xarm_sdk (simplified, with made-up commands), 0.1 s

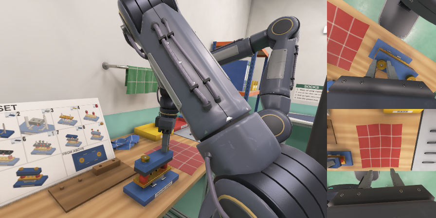R 368 -332 241, 0 1 -100, 0 -100 -1, 50. L 378 -81 136, 0 1 -100, -36 93 1, 27. Base. Camera 87 443 406, 50 -84 -20, -84 -53 9
right.set_servo_cartesian([368.4, -331.7, 240.7, -179.6, -0.1, -0.1])
right.set_gripper_position(386)
left.set_servo_cartesian([377.9, -81.3, 136.0, 179.3, 0.1, -159.1])
left.set_gripper_position(212)
base.move(0.0, 0.0, 0.0)

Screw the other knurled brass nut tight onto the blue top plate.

right.set_servo_cartesian([368.4, -331.9, 240.7, -179.6, -0.1, -0.1])
left.set_servo_cartesian([377.8, -80.6, 135.4, 179.2, 0.0, -179.1])
left.set_gripper_position(182)
